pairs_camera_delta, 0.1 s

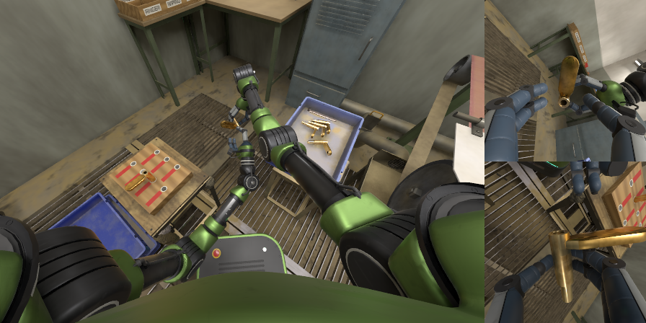R -35 -200 837, -44 66 60, -82 -3 -57, 21, tips 0 -23 145, 12 14 146, -12 15 147. L -32 -124 759, -39 -72 57, 43 -69 -58, 51, tips 0 35 145, 12 -34 146, -12 -34 146. Base. Head -4 58. Camera 1283, 0 -53 -85

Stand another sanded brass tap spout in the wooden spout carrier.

R: position x=-7 y=+3 z=-5 rotation rx=-1.2 ry=+0.0 rz=-2.5 grip=-15 thumb thumb_x=+0 thumb_y=+18 thumb_z=-7 index index_x=+0 index_y=-17 index_z=-7 middle middle_x=+0 middle_y=-9 middle_z=-3 | L: position x=+0 y=+0 z=+0 grip=+1 thumb thumb_x=+0 thumb_y=+0 thumb_z=+0 index index_x=+0 index_y=+1 index_z=+0 middle middle_x=+0 middle_y=+0 middle_z=+0 | base forward=+0 left=+0 turn_left=+0.0 | head pan=-0.1 tilt=+0.0
